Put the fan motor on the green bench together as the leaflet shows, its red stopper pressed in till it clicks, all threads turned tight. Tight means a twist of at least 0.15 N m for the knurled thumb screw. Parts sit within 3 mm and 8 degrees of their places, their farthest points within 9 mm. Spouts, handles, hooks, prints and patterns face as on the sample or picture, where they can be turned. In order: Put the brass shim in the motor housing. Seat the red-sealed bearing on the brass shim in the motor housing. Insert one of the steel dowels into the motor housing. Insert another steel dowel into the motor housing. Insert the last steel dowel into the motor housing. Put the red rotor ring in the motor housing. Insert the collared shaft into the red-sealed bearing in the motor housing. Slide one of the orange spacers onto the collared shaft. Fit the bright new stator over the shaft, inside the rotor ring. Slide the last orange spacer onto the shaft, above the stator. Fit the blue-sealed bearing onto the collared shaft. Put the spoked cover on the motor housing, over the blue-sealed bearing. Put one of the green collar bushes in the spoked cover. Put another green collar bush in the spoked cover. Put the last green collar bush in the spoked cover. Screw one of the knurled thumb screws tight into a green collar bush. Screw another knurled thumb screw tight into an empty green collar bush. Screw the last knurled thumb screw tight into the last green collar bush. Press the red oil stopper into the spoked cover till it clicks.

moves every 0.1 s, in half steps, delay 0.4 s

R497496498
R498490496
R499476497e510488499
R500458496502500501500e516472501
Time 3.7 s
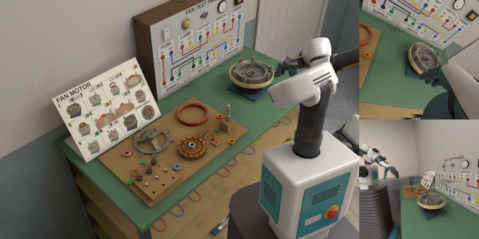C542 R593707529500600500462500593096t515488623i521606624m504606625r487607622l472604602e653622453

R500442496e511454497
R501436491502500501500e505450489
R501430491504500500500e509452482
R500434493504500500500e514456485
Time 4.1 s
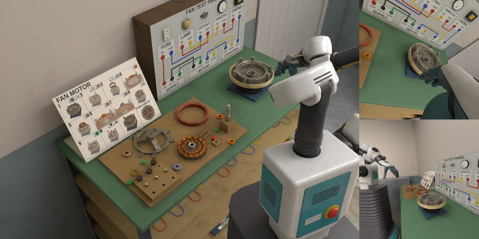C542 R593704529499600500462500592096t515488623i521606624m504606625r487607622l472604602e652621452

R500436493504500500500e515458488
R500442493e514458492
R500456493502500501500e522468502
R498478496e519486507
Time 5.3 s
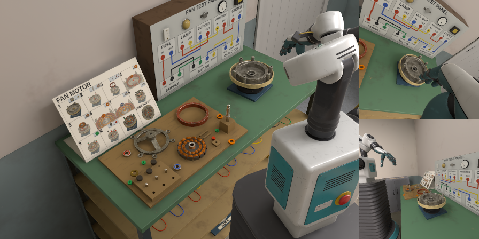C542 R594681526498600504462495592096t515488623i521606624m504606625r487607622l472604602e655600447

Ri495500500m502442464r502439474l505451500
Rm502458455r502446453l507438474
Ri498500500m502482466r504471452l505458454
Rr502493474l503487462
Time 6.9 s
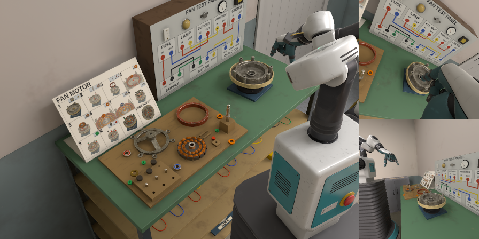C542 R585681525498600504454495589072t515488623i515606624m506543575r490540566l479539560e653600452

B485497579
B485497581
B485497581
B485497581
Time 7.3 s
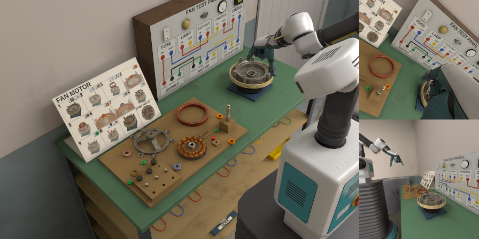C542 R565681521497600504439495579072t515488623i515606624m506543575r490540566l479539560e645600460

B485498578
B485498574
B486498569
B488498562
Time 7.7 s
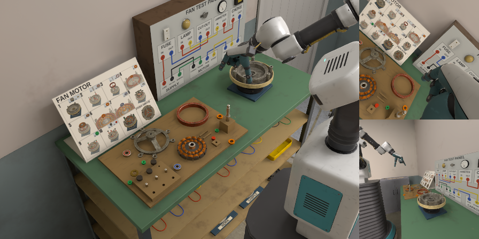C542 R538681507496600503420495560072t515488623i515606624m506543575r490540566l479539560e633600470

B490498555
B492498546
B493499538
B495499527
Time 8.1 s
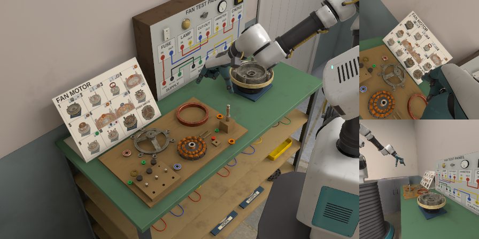C542 R520681491496600502409495541072t515488623i515606624m506543575r490540566l479539560e620600475

B496500517
hold
hold
hold
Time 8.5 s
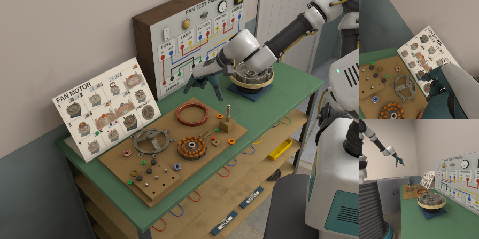C542 R512681482495600501405495530072t515488623i515606624m506543575r490540566l479539560e612600478

hold
hold
hold
R499494497
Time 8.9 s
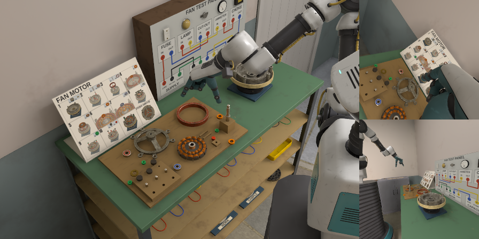C542 R510681479495600501404495527072t515488623i515606624m506543575r490540566l479539560e610600478

R497492501501500503500
R493490503500498504500
R494488506499498506500
R493486507499498506500
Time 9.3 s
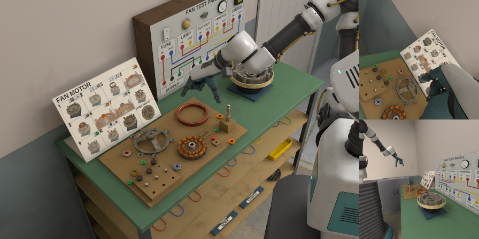C542 R510681479495600501404495527072t515488623i515606624m506543575r490540566l479539560e610600478

R492484509498498508500
R489482510499496509500
R490480513498496511500
R490478517497496512500
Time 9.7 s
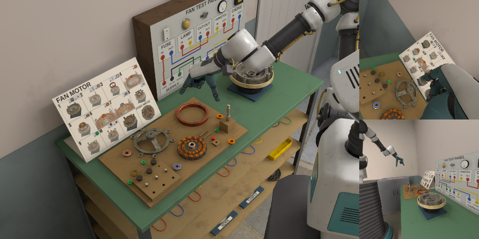C542 R509680480492600500404492526072t515488623i515606624m506543575r490540566l479539560e611602480

R487476520497498512500
R488476523499498513500
R488476523498498515500
R487476525497498517500
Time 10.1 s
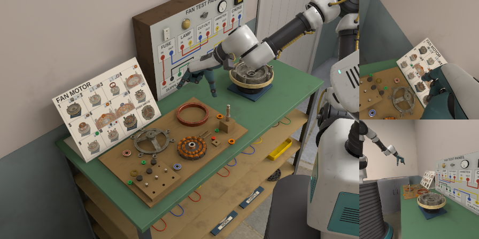C542 R507676483485599498404486524072t515488623i515606624m506543575r490540566l479539560e614607486

R488478530497498517500
R489478533497498517500
R488480535497498517500
R487480537498500518500
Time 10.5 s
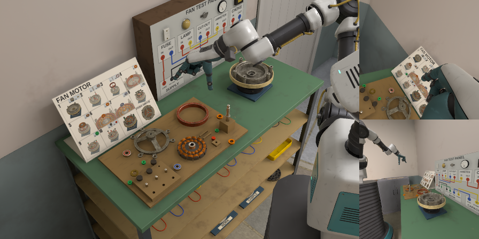C542 R504672488476597496405477523072t515488623i515606624m506543575r490540566l479539560e618615494

R488484539497500520500
R488488542497500520500
R488492542496502518500
R487496541496504518500
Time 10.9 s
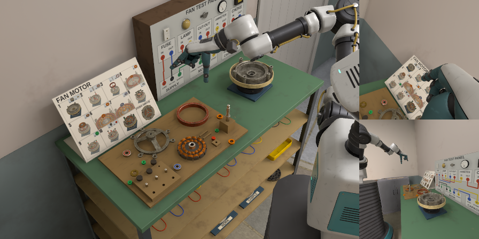C542 R502668494466594493408468522072t515488623i515606624m506543575r490540566l479539560e621628503

R487500541494504517500
R484506542494504517500
R482512541494504517500
R481518538493504515500
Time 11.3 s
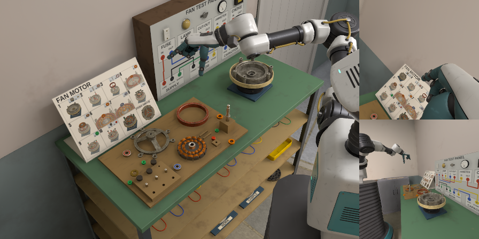C542 R498666505452587491414455524072t515488623i515606624m506543575r490540566l479539560e623645510

R478522536493504515500e469614504
R476526532493506515500
R473532525492506514500
R469538521491504511500
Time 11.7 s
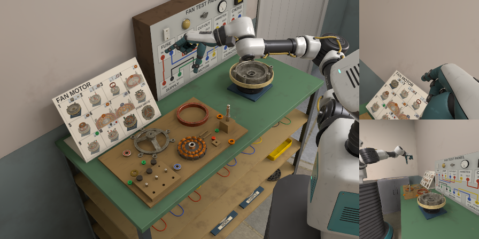C542 R495668513442580488421446529072t515488623i515606624m506543575r490540566l479539560e620665515

R466542514490504508500
R463544508490504508500
R462548505491504506500
R460554504493504500500
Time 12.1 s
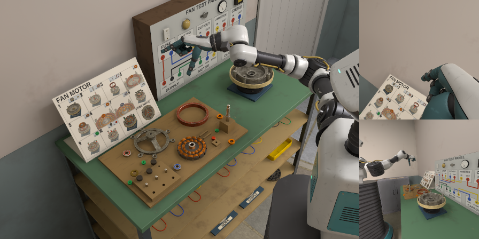C542 R490674520434574486427441535072t515488623i515606624m506543575r490540566l479539560e613687514

R461566506495504492500
R460574511499504483500
R459584513504504474500
R459588505508500465500
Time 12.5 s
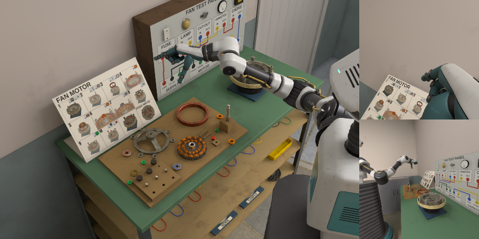C542 R482684522430569482431440540072t515488623i515606624m506543575r490540566l479539560e602706508

R461588495511492460500
R461578479511484460500
R459568463511480462500
R457552448513476468500
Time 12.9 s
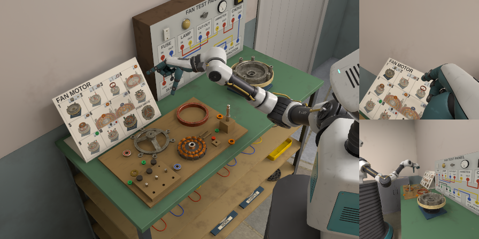C542 R474701525440578484424450542072t515488623i515606624m506543575r490540566l479539560e587719498

R457538436512470472500
R458526427512468477500
R457516422512468481500
R458508420511468486500
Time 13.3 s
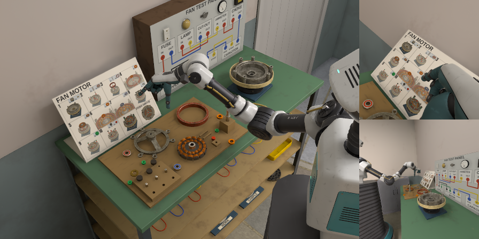C542 R467718520465593485409470529072t515488623i515606624m506543575r490540566l479539560e568721488

R459502421512468488500
R465498422511468490500
R469494425511470490500
R476492429510472492500
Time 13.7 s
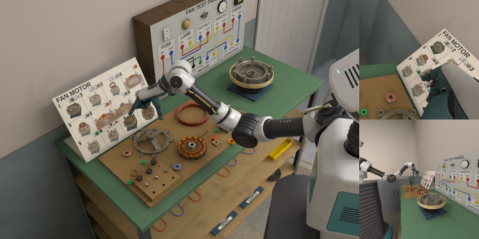C542 R458724505483598487401484506072t515488623i515606624m506543575r490540566l479539560e552718476

R480490434510474492500
R483490440509476494500
R486488447508478495500
R489490453505480496500
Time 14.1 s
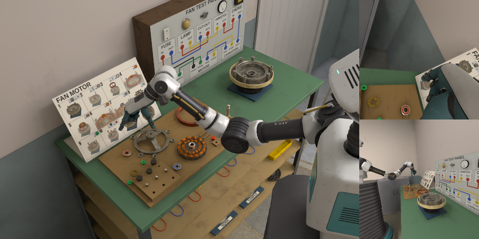C542 R451724490493599492402491483072t515488623i515606624m506543575r490540566l479539560e541713466

R492490463505484496500
R496492469504488498500
R497492477504492498500
R499492486
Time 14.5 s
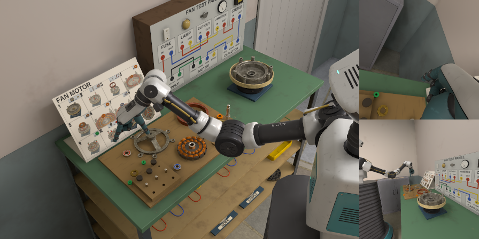C542 R448723480498600497405497468072t515488623i515606624m506543575r490540566l479539560e535709458

R500494493500498500500
hold
hold
hold
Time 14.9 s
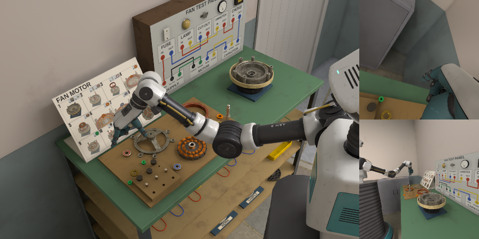C542 R447722474500600500409500459072t515488623i515606624m506543575r490540566l479539560e532707455

hold
hold
R503494495
hold
R503494495
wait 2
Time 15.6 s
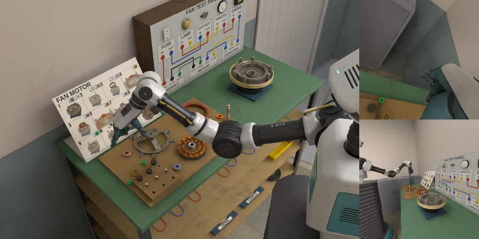C542 R447722473500600500409500458072t515488623i515606624m506543575r490540566l479539560e532706454

R501508498t500502501i500498501
R500522500t500512501i500489501
R500544500t500512501i500488501
R497556501t500513501i500488498
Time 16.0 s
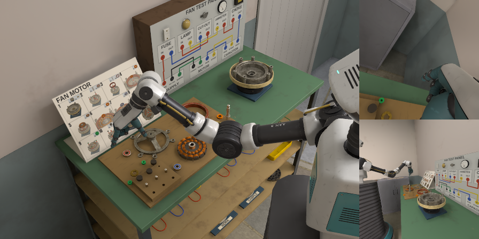C542 R447721473500600500409500458072t515488623i515606624m506543575r490540566l479539560e532706454

R497566501502502501500i500488488
R498566503t500503498i501486483
R499568502t500506493i501489486
R499568502500502500500t500510485i500497493
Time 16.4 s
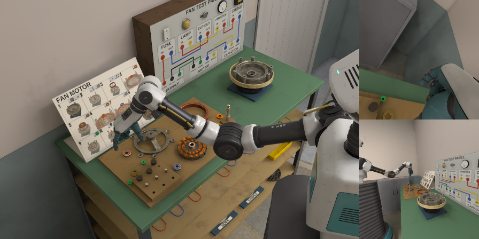C542 R447728473500600500409500458054t515499626i515594625m506543575r490540566l479539560e533708454

R497568501t501510484i500498499
R497568501t500508492i500497499m500500499
R497566501t500508503i502489497m500500497r500501498l500500498
R499566502t500501498i500501500m501500500r500501500l501500500
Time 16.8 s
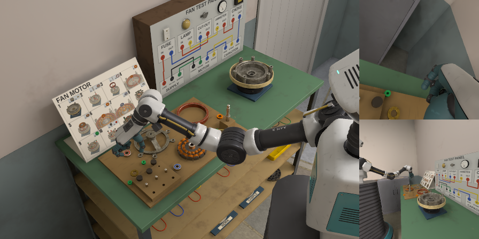C542 R446742474500600500409500459037t516508621i516577608m506543575r490540566l479539560e536713453

R499550502t500505497i501496499m500500499r500500499l500500499
R500532500502502501500t500498495i499506502m500500501r500500501l500500501
R501512498
Ri499504501
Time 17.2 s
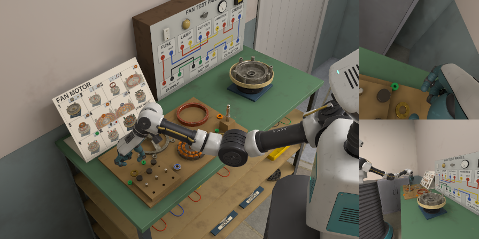C542 R445757475500600500409500460023t516519612i517570606m506543573r490540565l479539559e537715453

R501496498
hold
hold
R501506498
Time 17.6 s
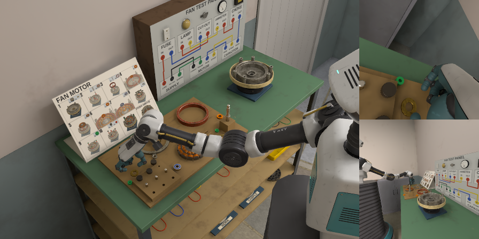C542 R445764475500600500408500460026t516518607i516576608m506543574r490540566l479539560e538716453

R501516498
R503524499
R503526499
R501524498500500500500
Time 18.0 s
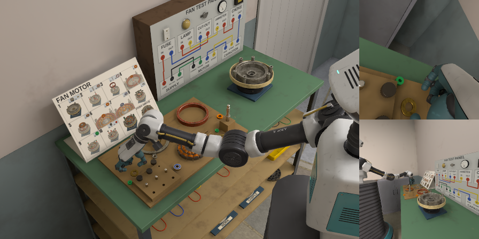C542 R445764476500600500408500460027t516518607i516576608m506543574r490540566l479539560e538716453

R502518497
R502508497
hold
hold
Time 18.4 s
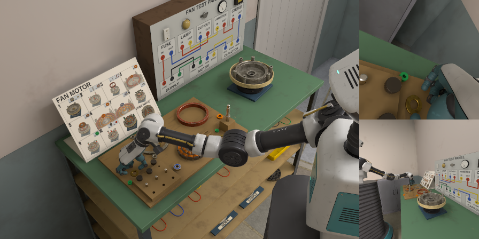C542 R445770476500600500408500460027t516518607i516576608m506543574r490540566l479539560e537715453

Rt501506500i501495500
hold
Ri501495500
Ri500495500
Ri500495500
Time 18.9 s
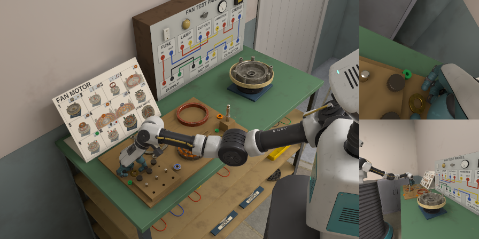C542 R445772476500600500408500460027t516518607i516576608m506543574r490540566l479539560e537715453

Rt500502499i500495500
Rt500503499i500495500
Rt500501499i501498499
Rt500503499i501497498m500500498r500500498l500500498
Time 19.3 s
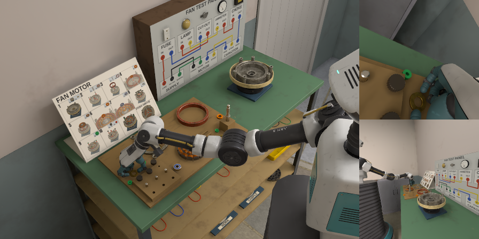C542 R445772476500600500408500460018t517524607i517569608m506543574r490540566l479539560e537715453

Rt500505499i501495498m500500497r500500497
Rt500505499l501500497
Rt500505498i501493497m500500497r500500497l501501498
R501498498
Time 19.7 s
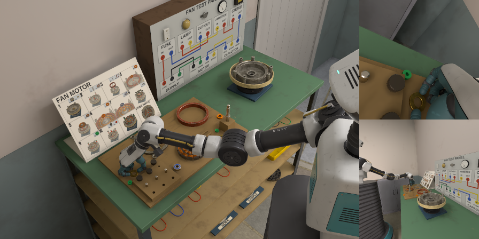C542 R445772476500600500408500460016t517524607i518566608m506543574r490540566l479539560e537715453

Rt500506498i501491497m500500497r500501498l500501498
hold
Rt500508497i501490496m500501498r499501498l500500498
R504492498
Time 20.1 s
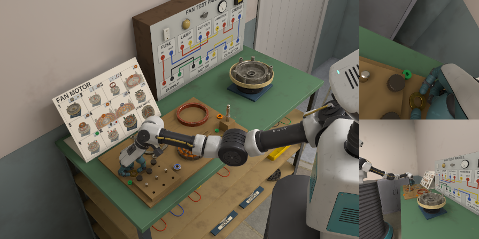C542 R445772476500600500408500460015t517525607i517567608m506543570r490540562l479540556e537715453

R504482498t500509497i502489495m500501498r500501498l500501498
R506460506500502500500
R512436519500508500500t500511495i502488494m500500498r500501498
R522420537500516500500
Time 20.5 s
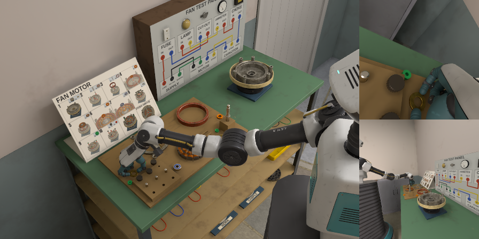C542 R445771476500600500408500460016t517525607i517567608m506544567r490541560l479540554e537715454

R531412549500522500500
R534412556500526500500t501512495i503487494m500500498r500500498l500500499
R533410560500526500500
R531416557501524498500
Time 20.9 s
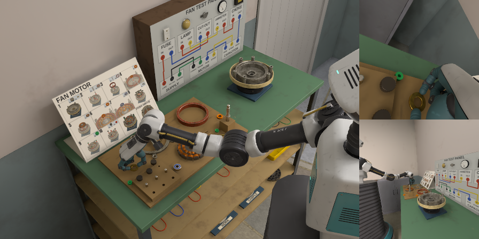C542 R446763479500600500407500464016t517525607i517567608m506545565r490542558l478541553e538716454

R530420551501524498500
R524436541500520500500
R518454528500512500500
R510472513500506500500
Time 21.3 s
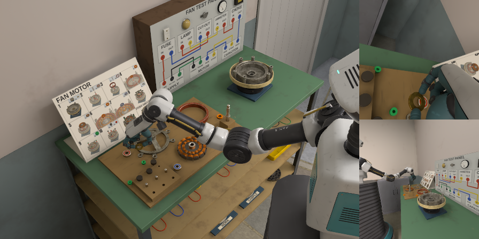C542 R452746491500600500402500481016t517525607i519566608m506545563r490542556l478541552e542719460

R505486503
hold
hold
hold
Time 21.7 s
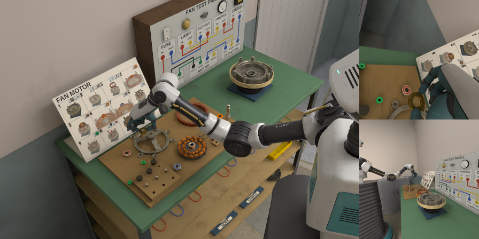C542 R457735499500600500400500492016t517525608i519566608m506545563r490542556l478541552e543717465

hold
B499498498
B497492491
B494483480
B491475469
B488467460
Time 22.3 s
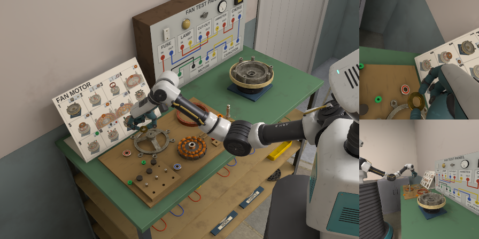C542 R457734499500600500400500493016t517525608i519566608m506545563r490542556l478541552e543717465

B486462454
B484458450
B483457448
B483456447
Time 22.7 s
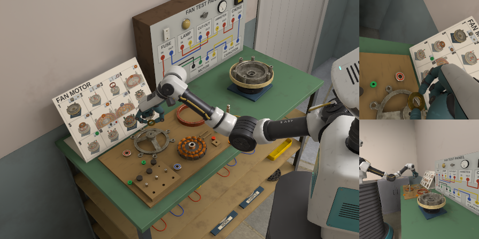C542 R466734511500600501400500498016t517525608i519566608m506545563r490542556l478541552e552717474

B484459450
B486464456
B488469462
B491476471
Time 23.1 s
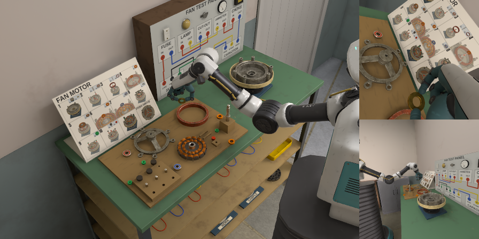C542 R498734544500600500401500513016t517525608i519566608m506545563r490542556l478541552e576717494

B494484481
B498493491
hold
Rt502513495r500501499l500501499
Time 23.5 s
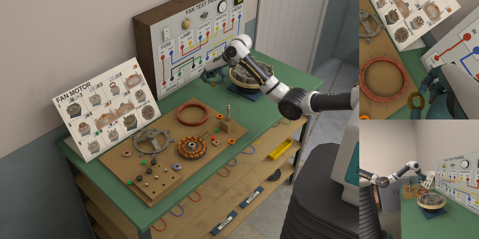C542 R530734569500600500403500526016t517525608i519566608m506545563r490542556l478541552e600717509

hold
hold
hold
hold
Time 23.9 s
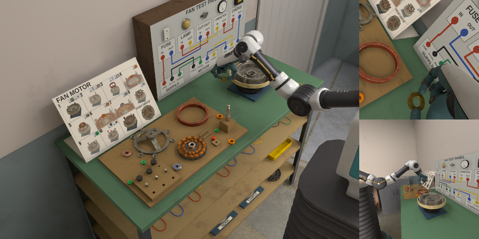C542 R539734575500600500404500530016t517525608i519566608m506545563r490542556l478541552e607717512

hold
hold
hold
hold
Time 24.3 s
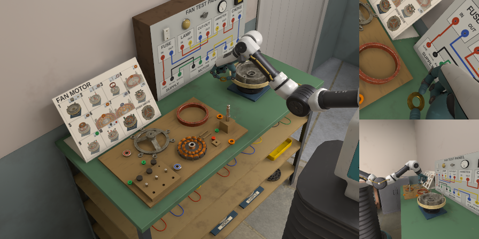C542 R539734575500600500404500530016t518525608i519566608m506545563r490543555l478542551e608717512

R511498505500504500500
R521500515500510500500
R539504531500520500500
R554506545500528500500
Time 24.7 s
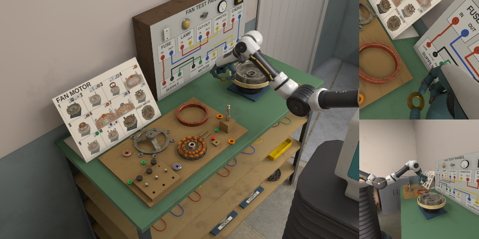C542 R539734575500600500404500530016t518525608i519566608m506545563r490543555l478542551e607717512

R568510558500536500500
R571510560500538500500
R574510562502538501500
R573512561503538499500
